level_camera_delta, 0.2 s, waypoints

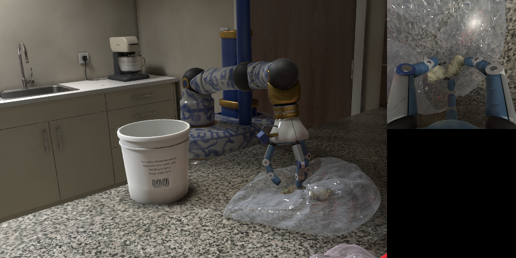R 220 360 860, 7 98 -16, -14 17 97, 57, tips 0 -37 147, 32 18 147, -32 18 147. Camera 404, -1 25 97, 100 5 0

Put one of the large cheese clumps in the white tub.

R501511504502494502505t500498500i502501500m498501500
